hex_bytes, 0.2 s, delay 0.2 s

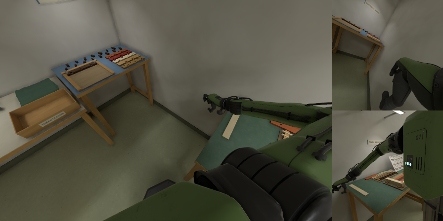R 269 564 493, -17 95 26, -32 -30 90, 30, tips 16 16 107, 16 78 107, 6 43 74, -10 40 66. Base. Head -23 52. Camera 651, 0 78 62, 100 0 0

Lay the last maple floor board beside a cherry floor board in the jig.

62A6F98318B97B9756AF4800800800800800800800800800800800800800800800800800
